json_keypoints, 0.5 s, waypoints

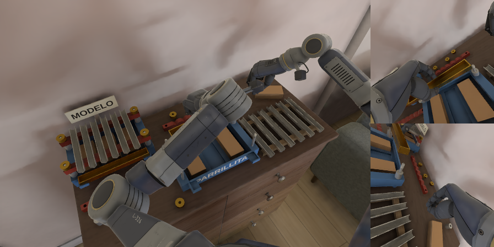R 522 -284 999, 9 8 -99, 76 64 12, 0, tips 15 42 124, 24 50 125, 6 52 125, -10 41 60, -21 40 54. L 481 -24 1063, 9 -1 -100, -99 7 -9, 20, tips 16 -28 124, 24 -63 125, 6 -64 125, -11 -43 56, -22 -42 51. Base. Camera 115 224 1588, 56 -28 -78, -53 -85 -7
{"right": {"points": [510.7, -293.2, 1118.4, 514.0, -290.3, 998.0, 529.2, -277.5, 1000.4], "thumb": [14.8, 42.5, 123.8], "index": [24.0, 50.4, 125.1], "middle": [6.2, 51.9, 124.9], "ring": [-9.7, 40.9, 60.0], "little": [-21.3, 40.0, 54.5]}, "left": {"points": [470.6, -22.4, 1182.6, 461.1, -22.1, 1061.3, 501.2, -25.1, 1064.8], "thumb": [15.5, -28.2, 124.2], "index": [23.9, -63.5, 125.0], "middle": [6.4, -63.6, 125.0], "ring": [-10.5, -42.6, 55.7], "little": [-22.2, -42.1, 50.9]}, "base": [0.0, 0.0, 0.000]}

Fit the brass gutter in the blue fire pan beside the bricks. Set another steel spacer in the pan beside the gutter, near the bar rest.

{"right": {"points": [510.1, -293.1, 1118.6, 513.4, -290.5, 998.3, 528.8, -277.4, 1000.7], "thumb": [15.5, 45.7, 122.7], "index": [22.8, 48.7, 124.6], "middle": [5.9, 50.5, 123.7], "ring": [-9.8, 41.0, 59.7], "little": [-20.4, 40.2, 55.0]}, "left": {"points": [361.7, -11.3, 1168.0, 359.8, -10.6, 1047.3, 385.0, -12.1, 1049.6], "thumb": [16.3, -44.3, 118.9], "index": [22.5, -55.6, 122.5], "middle": [5.5, -55.7, 122.0], "ring": [-9.8, -42.2, 56.3], "little": [-21.8, -42.1, 50.7]}, "base": [-0.4, -0.3, 0.000]}
